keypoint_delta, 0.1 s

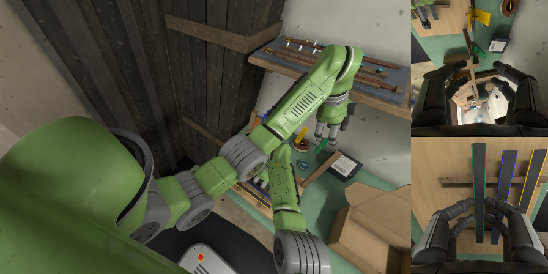R 266 741 346, 4 100 4, -66 5 -75, 17, tips 18 -16 147, 18 16 147, -18 16 147, -18 -17 147. L 416 408 358, 46 89 -7, 64 -28 71, 46, tips 18 32 146, 18 -31 147, -18 -31 146, -18 31 146. Base. Camera 786, -1 76 64, 100 1 0

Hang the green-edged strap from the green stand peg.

R499485500494501489513500510t500504499i500495498m500494498r500507498 L500500500503498503497501496t500501500i500499500m500500500r500500500 B500500500
